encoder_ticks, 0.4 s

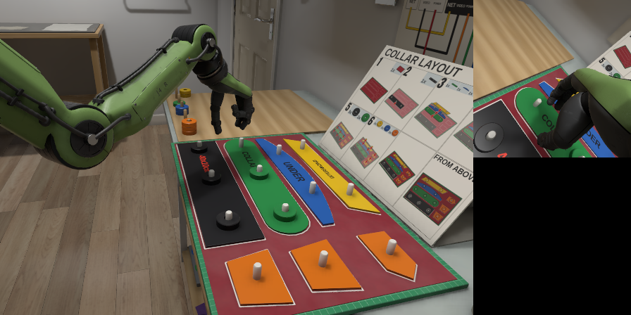R joints 32 11 84 -81 15, 642 -260 92, 0 0 -100, 95 -30 0, 49, tips 15 15 125, 24 78 125, 6 78 126, -10 40 66. Torso joints 712. Base. Camera 7 -684 397, 75 48 -45, 55 -84 3
2412,2168,3008,1127,2218,49,15,15,125,24,78,125,6,78,126,-10,40,66,712,0,0,2048

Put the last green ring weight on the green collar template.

2477,2059,2900,1187,2067,48,15,15,125,24,78,125,6,79,126,-10,40,65,712,0,0,2048
